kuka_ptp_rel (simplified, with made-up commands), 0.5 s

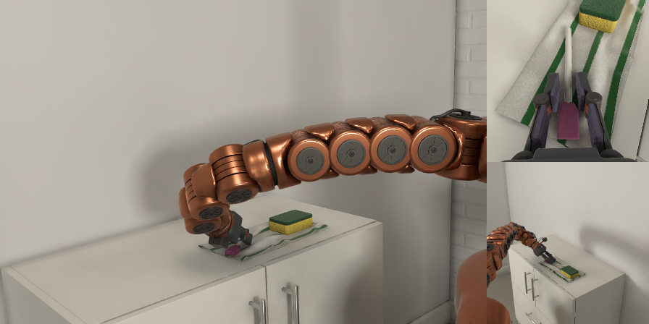R joints -80 27 -9 5 -48 35 -65, 272 647 25, 80 -26 -55, -31 -95 0, 22. Torso joints 512. Camera -960 518 449, 98 9 -20, 8 -100 -5

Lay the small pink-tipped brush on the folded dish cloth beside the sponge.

PTP_REL {A1 0.46, A2 -2.51, A3 -0.58, A4 1.45, A5 2.45, A6 -0.12, A7 -1.68}
GRIP(50.4)
